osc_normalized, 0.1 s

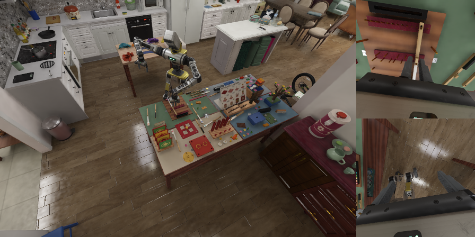R 349 -271 284, 0 0 -100, 0 -100 0, 110. L 512 286 109, 1 0 -100, 76 -65 1, 18. Base. Camera 1502 895 1407, -52 -29 -80, -52 86 3

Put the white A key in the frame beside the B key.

[0.000, 0.000, 0.000, 0.000, 0.000, 0.000, -1.00, -0.028, 0.062, 0.031, 0.000, -0.004, -0.194, 0.62, 0.000, 0.000, 0.000]
